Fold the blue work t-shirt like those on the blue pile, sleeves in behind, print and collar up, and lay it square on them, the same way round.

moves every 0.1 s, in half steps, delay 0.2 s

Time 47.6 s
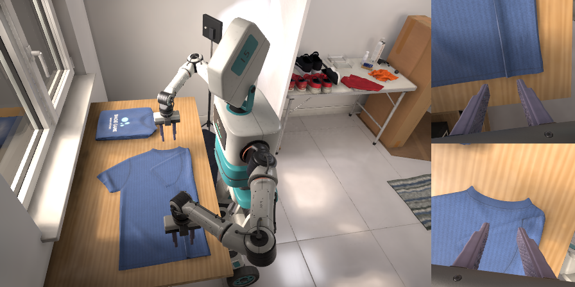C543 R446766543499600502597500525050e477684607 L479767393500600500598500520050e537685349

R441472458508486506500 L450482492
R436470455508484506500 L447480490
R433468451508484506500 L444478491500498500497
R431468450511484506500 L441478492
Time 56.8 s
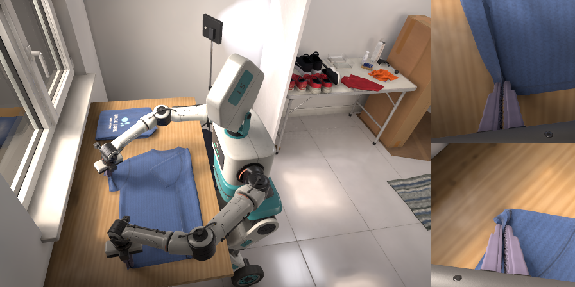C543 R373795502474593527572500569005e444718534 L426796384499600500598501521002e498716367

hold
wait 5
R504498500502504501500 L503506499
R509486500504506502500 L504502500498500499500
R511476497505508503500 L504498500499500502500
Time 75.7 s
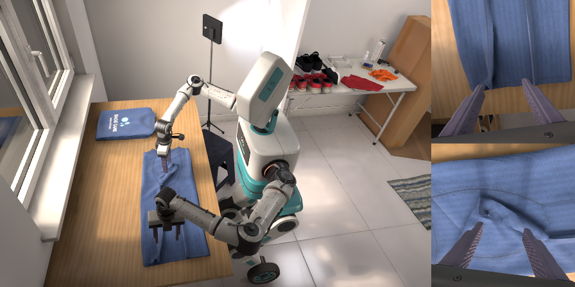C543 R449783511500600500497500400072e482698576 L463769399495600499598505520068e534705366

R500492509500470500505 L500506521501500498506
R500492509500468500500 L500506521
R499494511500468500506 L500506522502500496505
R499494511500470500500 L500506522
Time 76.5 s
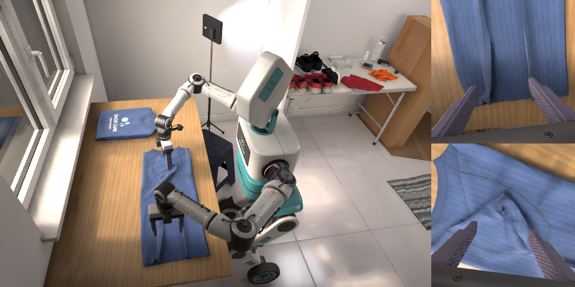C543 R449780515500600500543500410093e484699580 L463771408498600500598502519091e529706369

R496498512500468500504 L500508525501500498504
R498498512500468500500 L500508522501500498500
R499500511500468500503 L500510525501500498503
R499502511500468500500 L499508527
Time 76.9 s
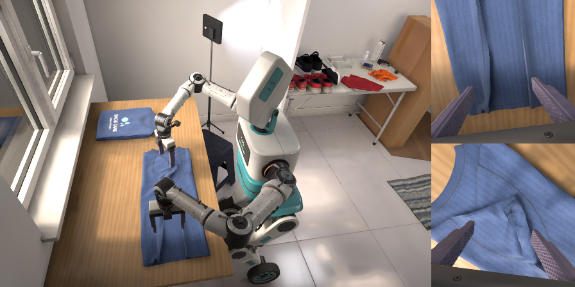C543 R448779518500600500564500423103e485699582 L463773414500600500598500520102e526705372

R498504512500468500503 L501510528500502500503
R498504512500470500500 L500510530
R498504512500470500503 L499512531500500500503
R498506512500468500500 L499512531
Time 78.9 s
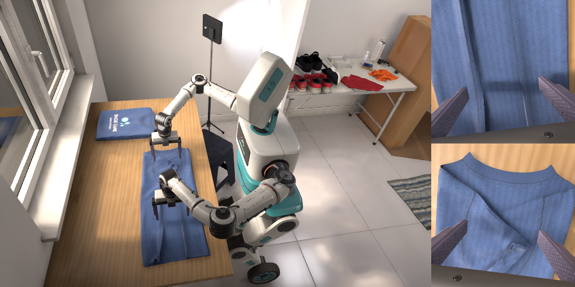C543 R447788527500600500598500518127e487705589 L464788437500600500598500519126e515710382

R500516500 L500516500
R500516500 L500516500
R500516500 L500516500
R500516500 L500514500
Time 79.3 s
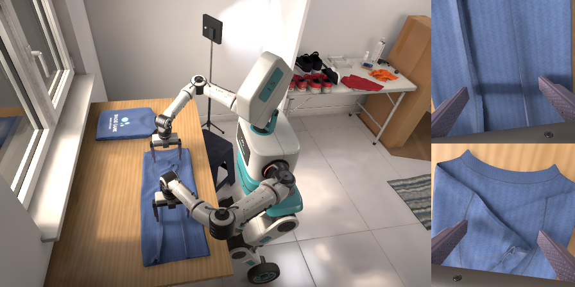C543 R447791527500600500598500519127e487707589 L464791437500600500598500519126e515712382

R500514500 L500512500
R500508500 L500508500
hold
hold
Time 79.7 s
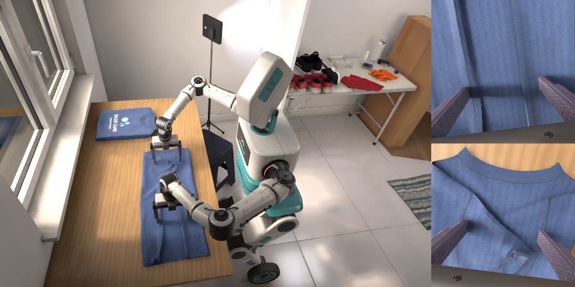C543 R447794528500600500598500519127e486708589 L464794437500600500598500519126e514713382

hold
R500502500 L500502500
R501506498 L500506500
R501510498 L501510498
R500510500 L501510498499502497500
R500508500 L500508500
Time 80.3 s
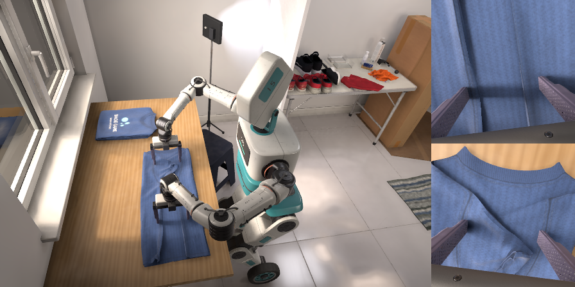C543 R447795527500600500598500519127e486709589 L464795437500600500598500519126e514714382

R500508500 L500508500
R500506500502500501500
R500506500 L500506500500500500500
hold
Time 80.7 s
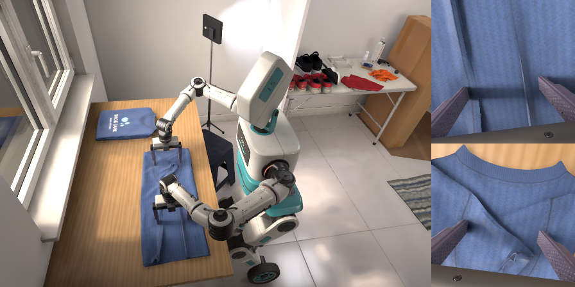C543 R447796527500600500598500518127e486709588 L464796437500600500598500518126e514714383

hold
R504506500500502500500 L495504497500504500500
R511506501500506500500 L491504495500506500500
R515506501498508499500 L485506494498508499500
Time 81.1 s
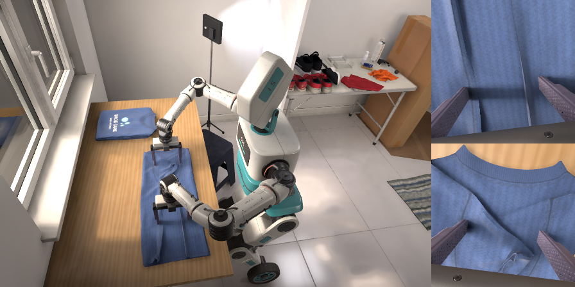C543 R447796527499600500598501518127e486709588 L464796436500600500598500518126e514714383

R520506501499510497500 L482504495498512499500
R521506502501512498500 L480504494498512499500
R522506500500514500500 L480504494498512499500
R524506501500514500500 L479504493498514499500
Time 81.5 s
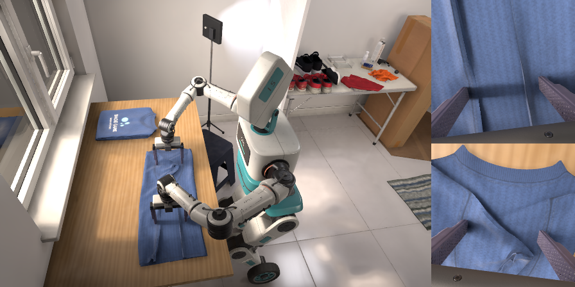C543 R450796527499600500599501511127e487709590 L460796435500600499599500510126e513715384

R525506500501514498500 L478504495497516501500
R525506500501514498500 L476504494496514500500e490498515
R528506499501514498500 L476504494496514500500e489494517
R528506499501514498500 L475504496496516500500
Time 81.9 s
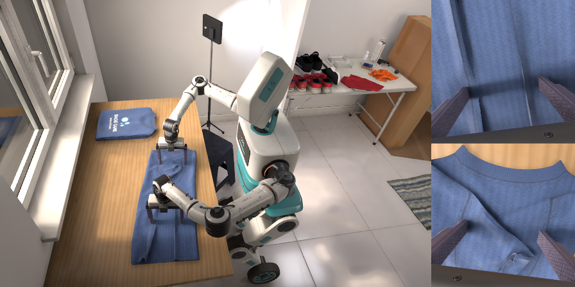C543 R455796527499600500600501500127e488709592 L456796434500600497600500500126e511715387

R526506498500516500500 L477504497497516501500
R524506497500514500500 L479504498497514501500
R524506497501512498500e500496500 L479504498497512501500
R522506496501512498500e500494500 L479504498496512500500
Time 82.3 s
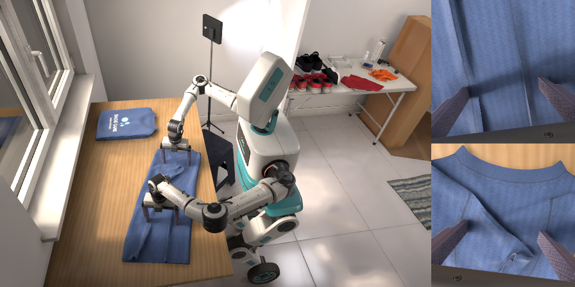C543 R460796526499600500599501490127e489708593 L451796434499600495599500489126e508714390

R522506496501512498500e500498500 L480504499496512500500
R520506497501510498500e500500500 L484504501497510501500
R515506497500508500500 L487504500498508499500
R510506498 L491504500
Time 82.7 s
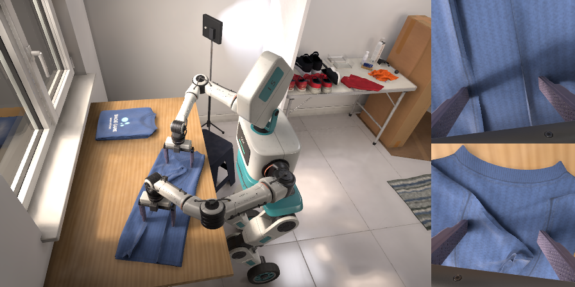C543 R464796525499600500598501481127e489707593 L447796434499600493598500481126e506714394

L496504500500502500500
hold
hold
R504506502501502498500
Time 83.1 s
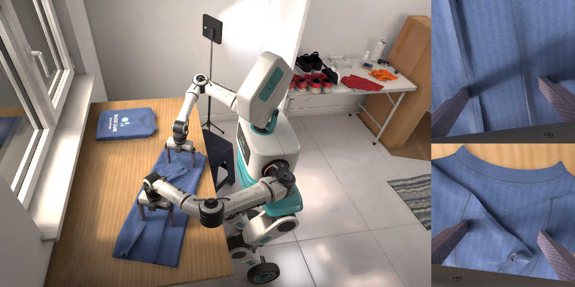C543 R465796525499600500598501480127e489707593 L446796434499600493598500479126e506715394

R507506499501504498500 L496504500498504499500
R513506498501506498500 L488504501497508501500
R518506496500508500500 L486504502497510501500
R519506494500510500500 L486504502497510501500
R519506494501512498500 L483504502497510501500
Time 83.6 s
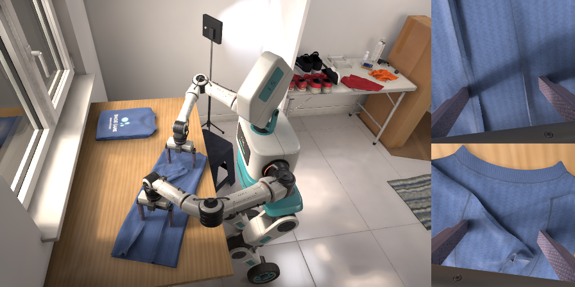C543 R467796524499600500597501477127e489707593 L445796434498600492597500476126e505715396

R522506493501512498500 L480504503497512501500
R522506493501512498500 L480504503497514501500
R523504491500512500500 L480504503496514500500
R523506490500514500500 L479504505496514500500
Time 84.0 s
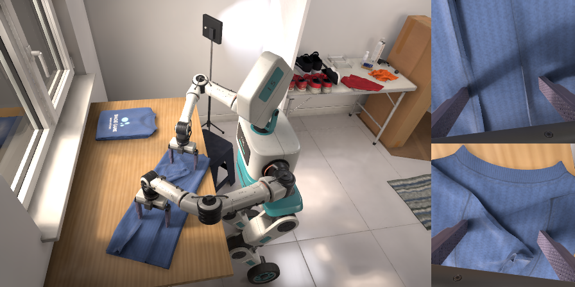C543 R470796523499600500595501468127e489707592 L441796434497599490595500468126e504715399

R523506490501514498500 L478504507496514503500
R524506488501514498500 L478504507496514503500
R527506487501516498500 L478504507495516502500
R528506485498516499500 L477504509495516502500
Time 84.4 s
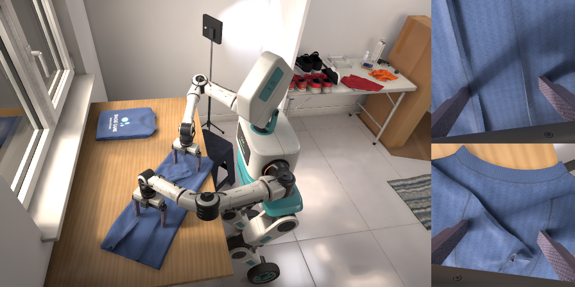C543 R475796521499600500591501459127e488707591 L437796436495599488591500459126e502716403

R526506484498516499500 L477504510496516503500
R526504484501516498500 L477504510496518503500
R527504483501516498500 L477504510495518502500
R526506480501518498500e488494476 L477504513495518502500
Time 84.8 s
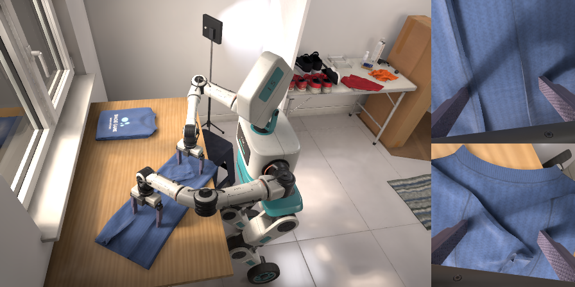C543 R480796517499600500586501449127e486707589 L432795437492599486586500449126e500716408

R526506480501518498500 L476504515495518504500
R526504480501518498500 L477504513495518504500
R525506477498518499500 L479504514496518503500
R524506476498518499500 L477504517496518503500
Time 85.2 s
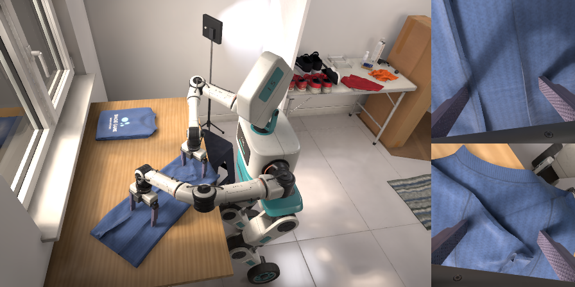C543 R485796513499600501578501438127e484706584 L427795440487598484578500438126e499717412

R524504476501518498500 L477504517495518504500
R525506475501518498500 L479504518495518504500
R525506475501518498500 L481504519495520504500
R523504474498518499500 L483504520495520504500e495498518
